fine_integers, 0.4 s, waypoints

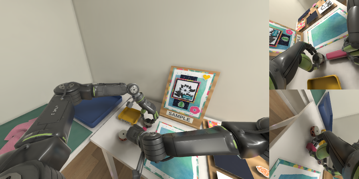R 354 161 23, 49 -3 -87, 7 100 0, 20, tips 16 27 124, 24 62 125, 6 62 125, -10 43 56, -22 42 51. L 480 150 48, 1 0 -100, -19 98 -1, 42, tips 15 -19 124, 24 -76 126, 6 -75 125, -10 -40 66, -21 -39 59. Base. Camera 101 45 494, 76 40 -51, 47 -88 0
35364,16063,2253,952,26255,-235,2038,1584,2677,12423,2407,6193,12533,640,6236,12509,-1025,4292,5609,-2202,4209,5073,48023,14993,4793,-2997,31202,-79,4185,1508,-1854,12439,2420,-7557,12585,584,-7520,12543,-1008,-4004,6582,-2134,-3867,5918,0,0,0

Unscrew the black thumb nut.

35384,16049,2207,951,26265,-231,547,1922,5080,11620,2165,4710,12002,639,5539,12271,-1059,4240,5590,-2163,4209,5062,48031,14969,4744,9863,29651,-86,4200,1502,-1866,12439,2417,-7563,12583,583,-7514,12547,-1014,-3995,6587,-2107,-3888,5849,-23,-13,0
